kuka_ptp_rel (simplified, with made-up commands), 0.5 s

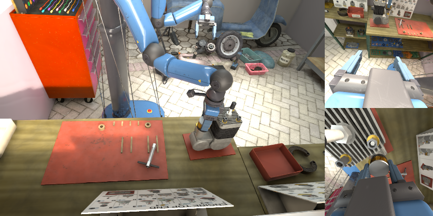R joints 18 34 73 0 -107 -34, 599 -384 188, -1 0 -100, 28 -96 0, 53. L joints 30 -6 126 63 -111 -68, 408 189 277, 33 -77 -54, -92 -39 0, 94. Torso joints 775. Base. Camera 612 -946 803, -24 65 -72, 90 43 8

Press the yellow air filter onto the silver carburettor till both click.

R: PTP_REL {A1 0.09, A2 -0.93, A3 -0.84, A4 0.00, A5 1.77, A6 -0.09}
R: GRIP(43.0)
